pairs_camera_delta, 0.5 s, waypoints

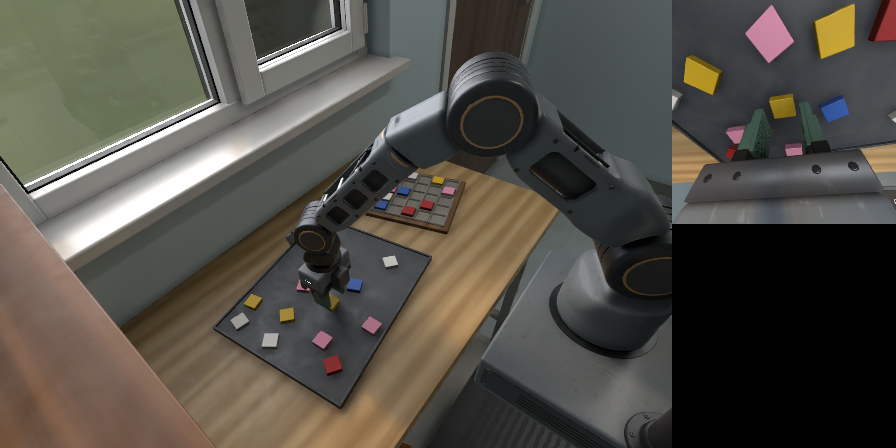R -13 144 802, 10 74 67, 61 -58 55, 37. Base. Camera 689, -9 -74 -67

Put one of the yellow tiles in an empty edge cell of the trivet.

position x=-1 y=+15 z=+15 rotation rx=+0.0 ry=+0.1 rz=+0.8 | base forward=+0 left=+0 turn_left=+0.0
